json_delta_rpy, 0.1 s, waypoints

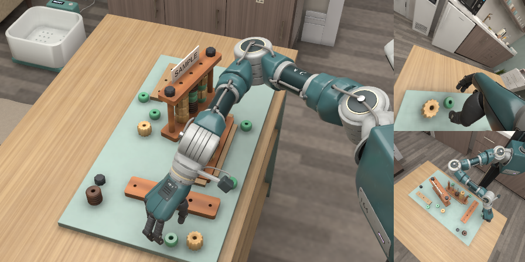R 488 -147 78, 0 -1 -100, 85 53 0, 54, tips 15 12 124, 24 81 126, 7 81 125, -10 40 66, -21 39 60. Base. Camera 553 494 1064, -14 -68 -72, -98 20 0

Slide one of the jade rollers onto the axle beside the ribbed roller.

{"arm": {"position": {"x": 0.0, "y": 0.0, "z": -25.0}, "grip": 0.44, "thumb": {"thumb_x": 0.0, "thumb_y": 5.2, "thumb_z": 0.0}, "index": {"index_x": 0.0, "index_y": -7.0, "index_z": 0.0}, "middle": {"middle_x": 0.0, "middle_y": -6.3, "middle_z": 0.0}, "ring": {"ring_x": 0.0, "ring_y": 0.1, "ring_z": -0.5}, "little": {"little_x": 0.2, "little_y": -0.1, "little_z": 0.0}}, "base": {"forward": 0.1, "left": 0.5, "turn_left": 0.0}}
